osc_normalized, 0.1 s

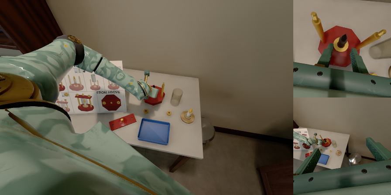R 374 -202 1448, 62 60 -50, 74 -67 11, 110. L 503 313 899, 65 14 -75, 21 -98 -1, 42. Base. Head 37 53. Camera 91 44 1488, 48 36 -80, 60 -80 0

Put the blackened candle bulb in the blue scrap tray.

[0.000, 0.000, 0.000, 0.000, 0.000, 0.000, -1.00, 0.033, 0.009, -0.037, -0.008, 0.012, 0.000, 0.24, 0.000, 0.000, 0.000, 0.000, 0.000]
